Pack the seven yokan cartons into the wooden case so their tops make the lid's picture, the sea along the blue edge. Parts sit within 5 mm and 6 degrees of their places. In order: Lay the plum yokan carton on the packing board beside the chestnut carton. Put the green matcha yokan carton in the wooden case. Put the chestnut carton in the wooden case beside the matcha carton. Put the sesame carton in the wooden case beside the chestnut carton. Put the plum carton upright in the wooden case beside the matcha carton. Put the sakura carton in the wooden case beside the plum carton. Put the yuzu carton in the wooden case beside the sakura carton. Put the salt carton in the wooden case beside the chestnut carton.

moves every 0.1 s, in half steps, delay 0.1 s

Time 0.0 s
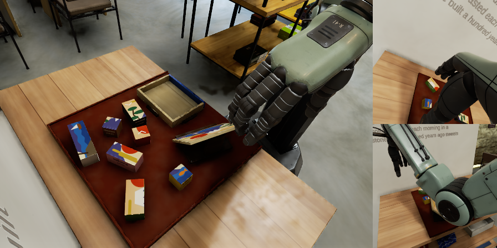C548 R544566313500600500410500456115t519487648i527625649m505626650r484626645e592563393

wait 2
Ri501500500m501500500r500488501
Ri502500500m502500500r500451492
Ri503500500m502500500r502430465
Rm502500500r503441438
Rr503473445
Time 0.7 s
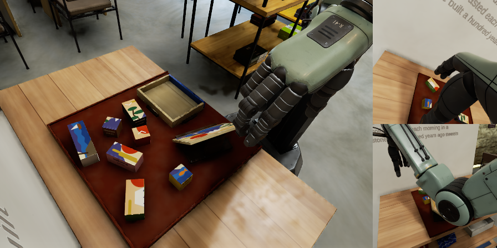C548 R544566313500600500410500456115t519487648i530625649m507626650r484562623e592563393

hold
Rr500500491
hold
B505500495
B516500484
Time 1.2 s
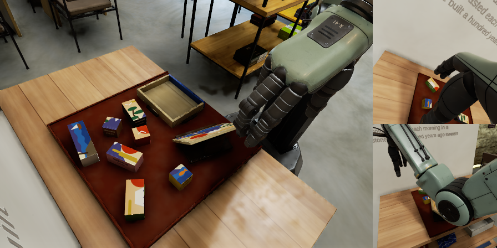C548 R544566313500600500410500456115t519487647i530625649m508626650r486548580e592563393

B530499470
R488504499 B540499460
R487506500 B543498457
B539498460
B530499471
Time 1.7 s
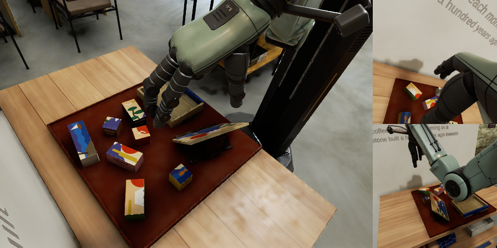C548 R505566319500600500405500468115t519487647i530625649m508626650r487548580e569563392

B516500486
R511494499
hold
hold
hold
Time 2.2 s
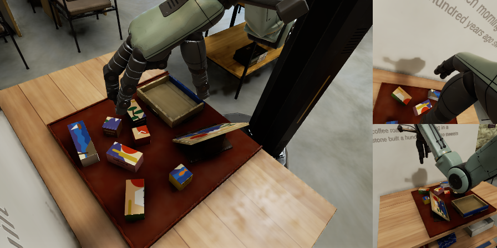C548 R496565322500600500404500472115t519487647i530625649m508626650r487548580e557563392

hold
hold
hold
R501502502i500499500
R495518512t500503501i500494501m500496500
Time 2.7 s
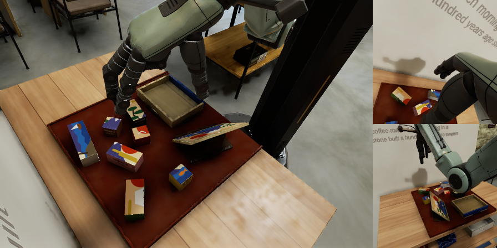C548 R496566322500600500404500472115t519487647i530625649m508626650r487548580e557563392

R485538525500498500500t500507501i500491501m500493500
R479560539t500510501i500489500m500490500
R475578550500498500500t500511500i500490500m500490500
R473588558500496500500t500510500i500490500m500489500
R469592560500496500500t500510500i500490500m500489500
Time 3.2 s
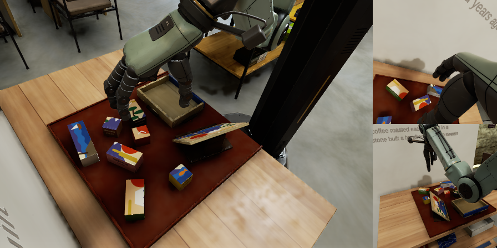C548 R490584333500600500405500470090t520501649i530609650m508612650r487548580e559573406

R469594560498496501500t500510500i500489500m500489500
R471594559498496501500t500511500i500489500m500489500
R472594561t500511500i500489500m500489500
R471592559501496502500t500510500i500495500m500489500
R473588553t500503500i500496500m500495500
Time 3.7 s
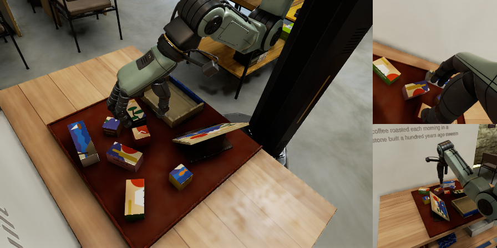C548 R482607348500600500406500467059t520516649i530593650m508596650r487548580e563581420

R477580545500498500500t500502500m500497500
R485562529t500503500
R494544514t500502500i500498500m500498500
R498520505t500510499i500495499m500494499r500501498
R501506502t500502500i501500500m501500500r500501500
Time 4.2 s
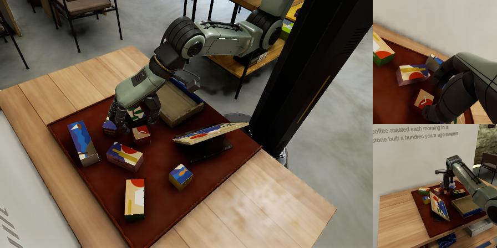C548 R478625357500600500406500465048t520522649i530589650m508589650r487548579e567585429

R500500500m500501500r500500501
Rt500497500i500503500
R500502500500498500500m500501500
R501518502500494500500
R504534503500492500500
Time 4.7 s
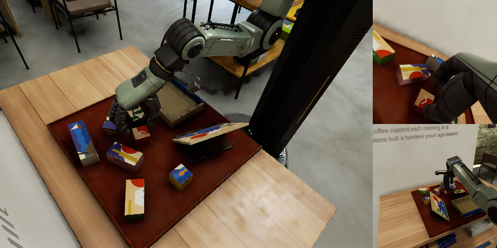C548 R478626357500600500407500464049t520522648i531590650m508590650r487548580e567585429

R503538501
R500532500
R500518500
hold
R500500500
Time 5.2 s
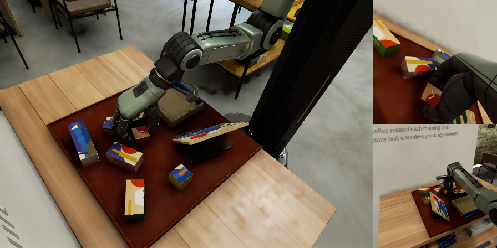C548 R478634357500600500408500461049t519522648i530590650m508590650r487548580e568585430

hold
Rt500502500i500499500m500498500
Rt500505500i500496500m500495500
hold
Rt500499500i500496500m500495500
Ri500496500m500495500
Ri500496500m499500500
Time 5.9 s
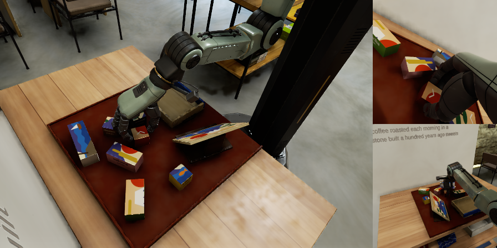C548 R478634357500600500408500461042t520525649i530586650m508586650r487548580e568585430

Ri500496500m500501500
Ri500496500m500502500
Rt500502500i500501500m500499500
Rt500506499i500499499m500497499r500500498
Rt501510499i500498499m500495499r500500496
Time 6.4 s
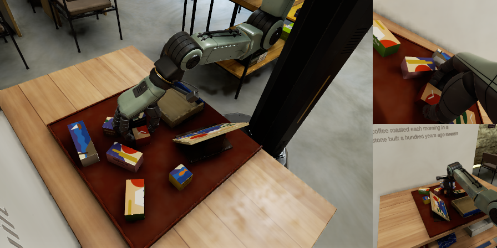C548 R478634357500600500408500461042t519522649i531583650m508585650r487548580e568585430

Rt501511499i500496500m500495499
R500496500i499495500r500500496
R500476500i499494499m500495499r500500497
R500454504500502500500t501510498m500494498r500500497
R499432516498512501500r500501497
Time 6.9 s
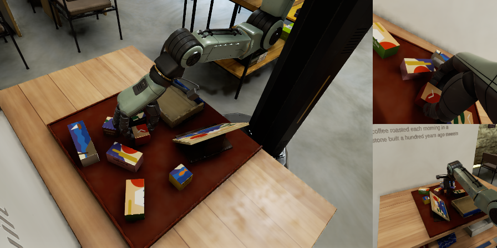C548 R478630358500600500408500461038t519525649i530582650m508583650r487548574e568585430

R499426534500524500500
R500444558500544500500r500501497
R501468580500560500500
R501488593502570499500r500501497
R500498600502576499500
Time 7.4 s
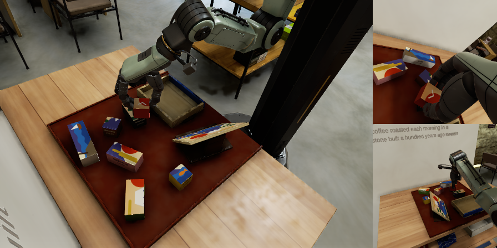C548 R478616373499600499400499499038t520525648i530582650m508582649r487550570e570586432

R499500603502578499500
R498500601502576499500r500501499
R498502592502568499500
R500508578502558499500
R500518551504540498500
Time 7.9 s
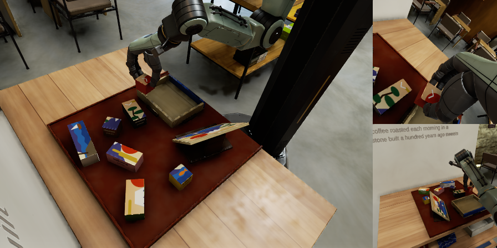C548 R478616399499600498422500563038t520525648i530582650m508582649r486551568e570586434

R500526527504522498500
R499518512
hold
hold
hold
R504500509501500502500
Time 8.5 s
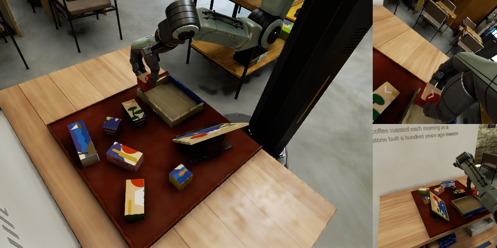C548 R478620405500600500432500573038t520525648i530582650m508582649r486551568e569586435

R507502519499500503500
R507508519
R505514511
R502516504
R500518500
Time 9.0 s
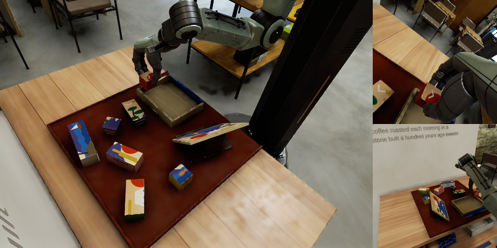C548 R480622408499600499432500573038t520525648i530582650m508582649r486551568e572587437

R500518500
R500518500
R500520500
R497524499
R496528500t500512499m500497500
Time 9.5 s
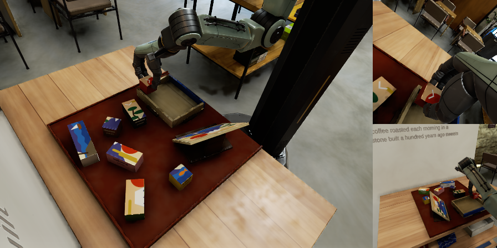C548 R479627408498600499432499573038t519524648i530581649m508581649r486551568e572588438

R495526503
R496520502500500500500
hold
hold
R499490503
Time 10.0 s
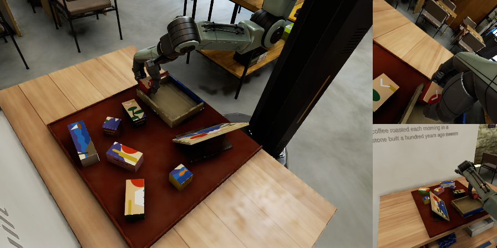C548 R479631408498600499432499573039t519522649i530581649m508581649r486551568e573588438

R499476503
R498466501
R500464500
R500470500496498502500
R500480500489498505500
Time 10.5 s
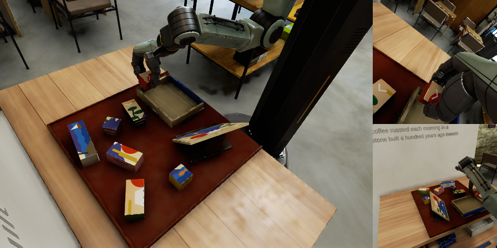C548 R478625408498600499432499573039t519524649i530582650m509583650r486551568e572587437

R500490500480496510500t502512498m499495498
R500494500473494513500
R503496501471494514500
R502498499477496511500
R500498500487498506500
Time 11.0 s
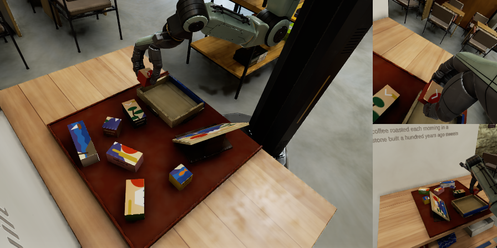C548 R478622407488597478428507569039t519524649i530583650m508583650r486551568e581590445

hold
hold
hold
R502502499501494502500
R501506497501488502500
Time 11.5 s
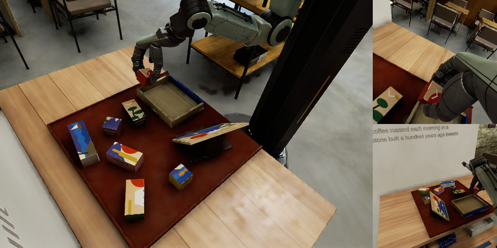C548 R478621407487596474428509569039t519524649i530583650m508583650r486551568e581590446

R501512497500492500500
R500516500
R500518500500498500500
R500518500
R500518500
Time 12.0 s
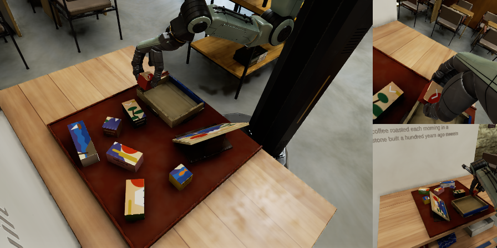C548 R478626406488596474424508564039t519524649i530583650m508583650r486551568e583590447

R500518500
R498518501
R494518501
hold
R499506503
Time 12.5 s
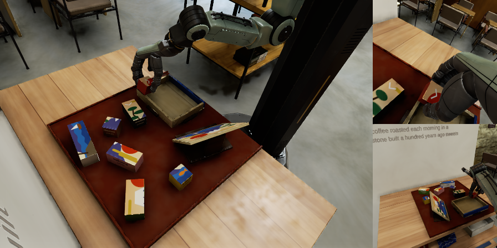C548 R477630406488596474424508564039t520524649i530582650m508582649r486551568e584590447

R501504502
hold
R501500502
R501478502
R498458501
R490456494
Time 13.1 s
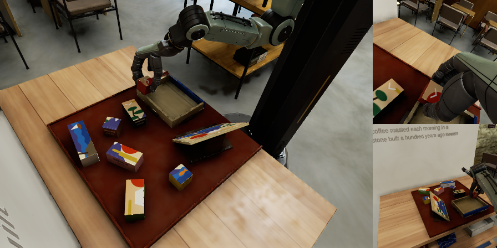C548 R477627406488596474424508564039t520524649i530582650m508582650r486551568e583590447

R480470487499498498500t499511498i500495499m500496499
R466486476497496495500
R448496466496494493500
R427498451497492490500
R413498440496490487500
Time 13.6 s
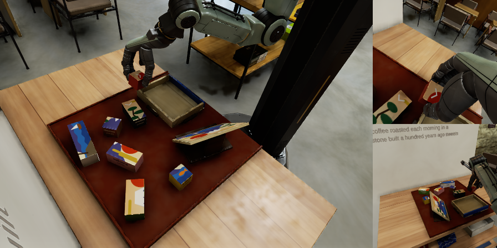C548 R468622400493596472422513561039t518524649i531582650m508583650r486551568e568587439

R416498439493488486500
R430498443493488486500
R452506457496490487500
R475518472497490490500
R491540482497494495500t502511498
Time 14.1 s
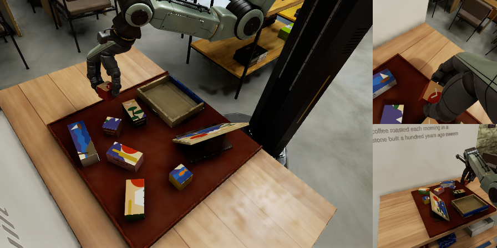C548 R450623386509594468419526553039t518525649i531583650m508583650r486551568e548578430

R497554490496498497500
R500552496497498499500
R500540500
R501524502
hold
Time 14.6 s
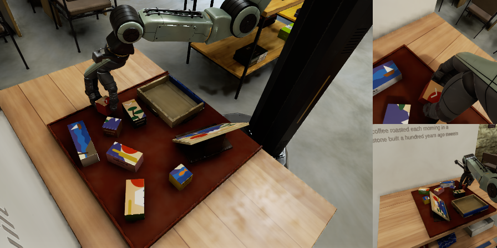C548 R449635383514593466418530549039t519525649i531583650m508583650r486551568e546576429

hold
hold
R500500500t501508499i499495499m500496499
R500502500t500503500i500498500m500498500
R500500500t500499500i500501500m500501500
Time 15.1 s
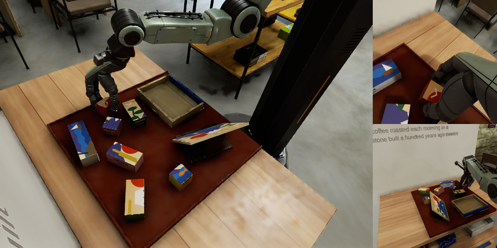C548 R449636383513593466418529549039t519525649i531583650m508583650r486551568e546577429

R500492500
R500474500i500501500m500501500
R502458499503500501500t500499500i500501500m500501500
R501450497511500504500t500497500i500503500m500503500
R501454497521502507500t500496500i500506500m500506500r500499503
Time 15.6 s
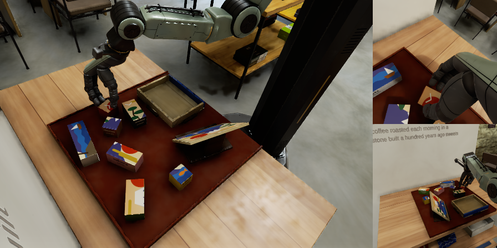C548 R449629383512594468418527550043t519523649i531585650m508585650r486551568e546576429

R499470494533502513500t500499500r500499506
R500488491538502515500r500499506
R501498493533502513500r500499507
R502502495525500510500t500501500r500499506
R501502497513500505500r500499505
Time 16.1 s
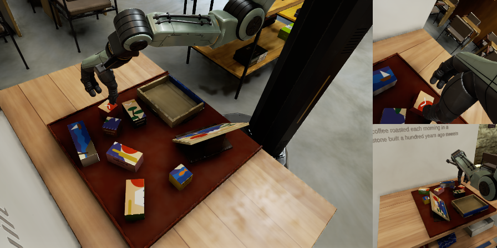C548 R449624383501600497417503556050t519521649i531590650m508591650r487549576e546574421

hold
hold
R507518496500496500500
R512536492500492500500
R510540493
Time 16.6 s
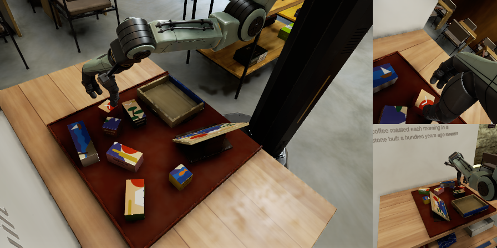C548 R450627382500600501416499554049t519522649i531590650m508591650r487549580e547574419

R504534498
R501520502
hold
hold
hold
Rt500502500i500498500m500497500
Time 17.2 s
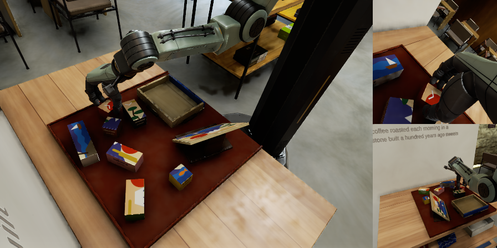C548 R451633382500600500415499553049t519522649i531590650m508591650r487549580e548575420

Rt500506500i500494500m500494500
hold
Rt500500499i500494500m500494500
Rt500498500i500494500m500497500
Rt500504499i500498499m500498499
Rt501511499i499499499m500498499r500500497
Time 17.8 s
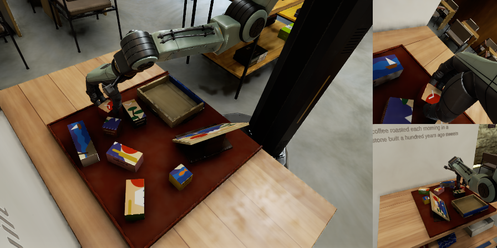C548 R451633382500600500415499553041t519523649i531583650m508584651r487549580e548575420

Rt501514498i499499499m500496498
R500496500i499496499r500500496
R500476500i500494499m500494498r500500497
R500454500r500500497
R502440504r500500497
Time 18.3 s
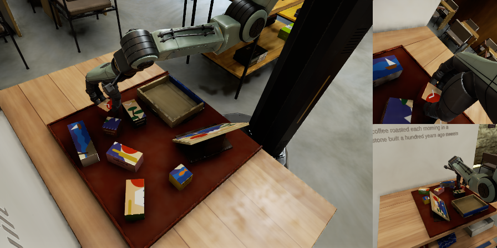C548 R451630382500600500415499553038t520527649i531584650m508584650r487549575e548575420

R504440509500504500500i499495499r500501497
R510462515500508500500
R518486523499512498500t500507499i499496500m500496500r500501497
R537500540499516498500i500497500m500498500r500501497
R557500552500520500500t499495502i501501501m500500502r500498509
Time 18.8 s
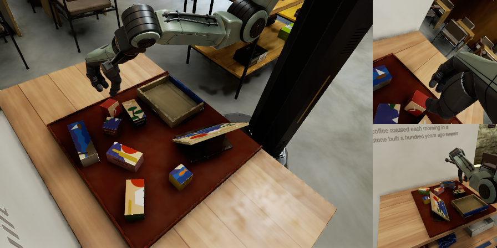C548 R454619386500600499419500559021t520537647i530578649m508578649r487550570e551577423

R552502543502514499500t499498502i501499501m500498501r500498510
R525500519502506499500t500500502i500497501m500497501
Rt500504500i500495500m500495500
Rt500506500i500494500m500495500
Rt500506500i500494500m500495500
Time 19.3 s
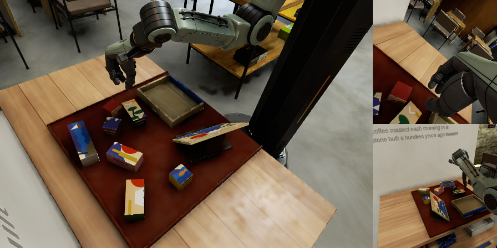C548 R462619393499600500424500566019t519536649i531575650m508575650r487548579e556580426

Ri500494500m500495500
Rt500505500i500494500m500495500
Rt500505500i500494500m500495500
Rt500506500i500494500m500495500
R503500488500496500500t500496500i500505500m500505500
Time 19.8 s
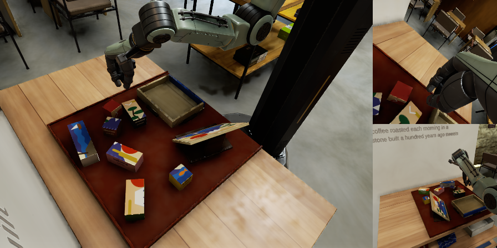C548 R462619393500600500424500565002t520544649i531566650m508567650r487548580e556580426

R509500464500490500500t500491500i500514501m500510500
R516500437500482500500t500488500i499511499m500513500
R520502410500476500500t500488500i500512499m500512500
R523504393500470500500t500488500i500511499m500511500
R526502385500466500500t500488500i500513500m500511500
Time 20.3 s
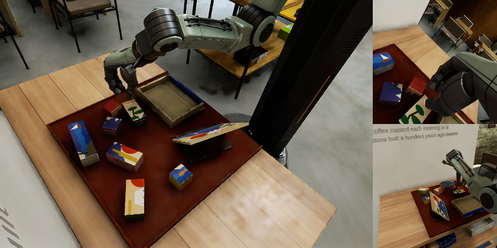C548 R465619380500600500417500555023t520535649i530576650m508578650r487548580e557579421

R528500384498466501500t500491500i500509500m500509500
R528502384497468499500i500505500
R525502383497468499500
R525502383498466501500
R527502382498466501500
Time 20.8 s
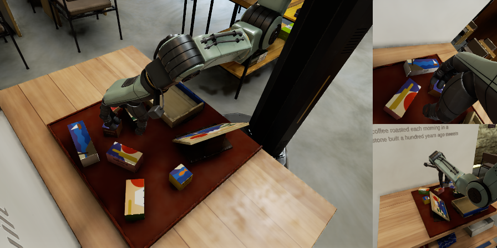C548 R473620344500600500403500523048t519522649i531590650m508591650r487548580e557573406

R528500384499466498500
R526500389499468498500
R523504397498470501500
R517510421498476501500
R510520453497486499500
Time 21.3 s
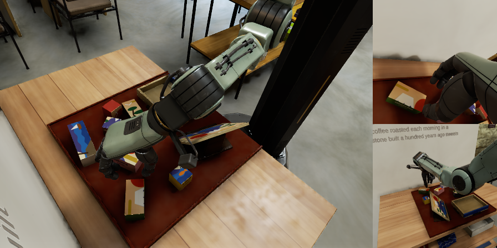C548 R480621313500600501400500493049t519522649i531590650m508591650r487548580e555562391

R504522480
R500512496
hold
hold
hold
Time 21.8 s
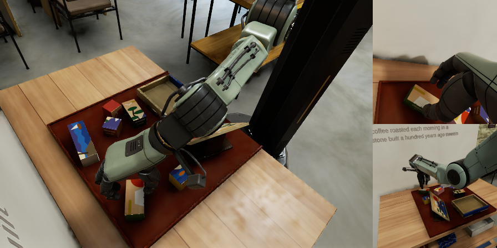C548 R481625309500600500401500489049t519522649i531590650m508591650r487548580e555560390

R501520502498498501500
R502538504
R502542504
R500532500
R500518500
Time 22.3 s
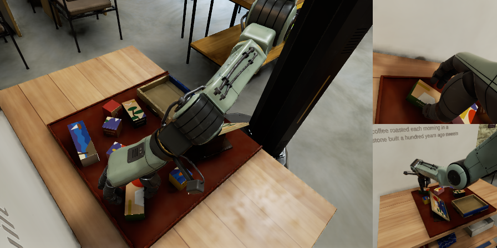C548 R481632309500600500401500488049t519522649i531590650m508591650r487548580e555561390

hold
hold
hold
hold
Rt500506500i500497500m500496500
Rt500508500i500495500m500495500
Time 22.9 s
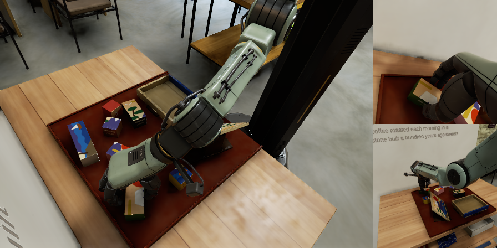C548 R481633309500600499401500488048t519522649i531590650m508591650r487548580e555560390

Rt500503500m500495500
Ri500495500m500495500
Ri500495500m500495500
Rt500505499i500501500m500499500
Rt501510498i500500499m500499499r500500499
Rt501514497i500499499m500498498r500500496
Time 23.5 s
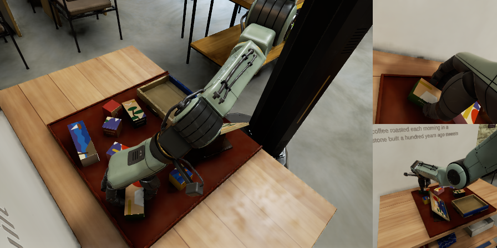C548 R481633309500600499401500488040t519524649i531584650m508584650r487548580e555560390

R500488500i499496499m500496498
R500464500i499495499m500495498r500500496
R501448511500498500500t500510498m500494498r500500497
R502444528500494500500r500500497
R506448544500490500500r500501497
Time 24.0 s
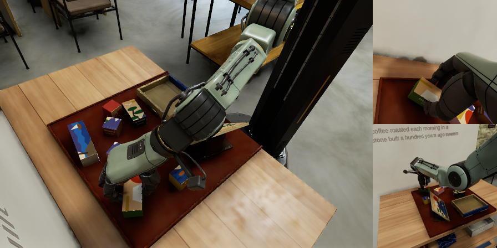C548 R481625311500600499401500487038t520528648i530586649m508585650r487548574e557565394

R507468564500488500500
R508488576502484499500r500501497
R510498589502482499500
R510498602500478500500r500501497
R513500612502476499500
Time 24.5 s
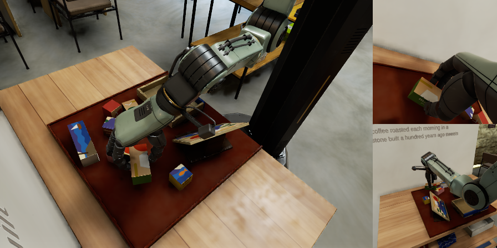C548 R484619328499600500403499474038t519528648i530586649m509585650r487550570e562576410

R512500616502476499500
R512500616502476499500r500502499
R513500618501476497500
R513500618501476497500
R513502618500476500500
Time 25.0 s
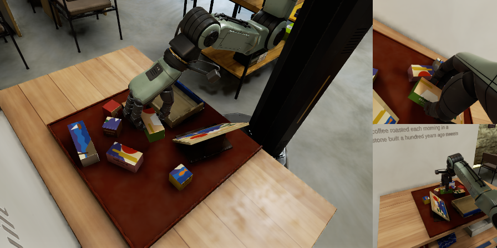C548 R488619364500600500413500450038t519528648i530586649m509585650r487552567e576588439

R511500613500476500500
R511500604502478499500
R507502583502482499500
R505504555502488499500
R502504532502494499500
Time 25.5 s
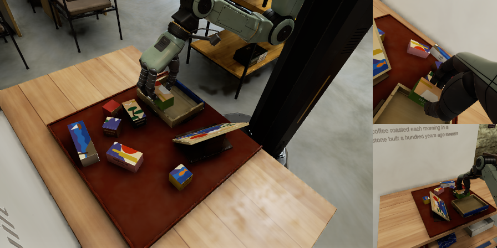C548 R491620390499600499424499435038t519528648i530586649m509585650r487552567e584590448

hold
R501500502
hold
hold
R501508502498500501500
